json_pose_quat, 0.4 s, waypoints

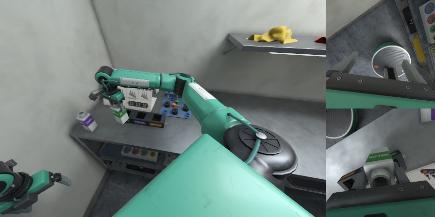R 640 -141 183, 0 0 -100, 92 40 0, 58. L 436 233 119, 0 0 -100, 0 -100 0, 110. Base. Head -40 44. Camera 119 -51 632, 55 -46 -70, -64 -77 0
{"right": {"position": [0.640, -0.141, 0.183], "rotation": [0.001, -0.548, -0.837, 0.001], "gripper": 0.058}, "left": {"position": [0.436, 0.233, 0.119], "rotation": [0.001, -1.000, 0.000, 0.001], "gripper": 0.110}, "base": [0.000, 0.000, 0.000], "head": [-0.690, 0.771]}

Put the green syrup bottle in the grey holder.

{"right": {"position": [0.703, -0.184, 0.187], "rotation": [-0.003, -0.431, -0.902, 0.000], "gripper": 0.054}, "left": {"position": [0.437, 0.233, 0.119], "rotation": [0.001, -1.000, 0.000, 0.000]}}
